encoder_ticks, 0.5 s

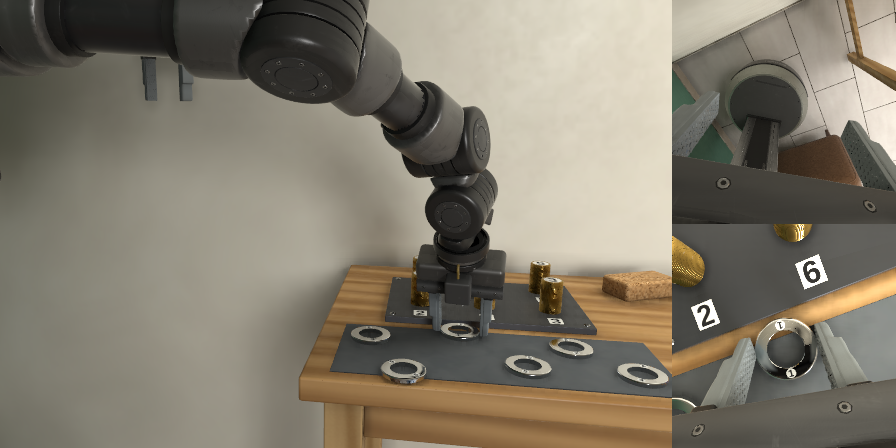R joints 89 63 -119 71 -37 15 79, 588 -555 15, 37 19 -91, 46 -89 0, 54. L joints 147 -8 -131 99 -30 49 -157, 456 -15 330, 0 0 -100, 0 -100 0, 110. Torso joints 715. Camera -87 -970 319, 70 69 -21, 70 -71 1
3059,2760,697,2860,1629,2214,2945,54,3721,1951,553,3169,1710,2605,261,110,715

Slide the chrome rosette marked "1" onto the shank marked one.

3168,2751,749,2894,1484,2163,3046,43,3719,1951,551,3167,1710,2606,259,110,715
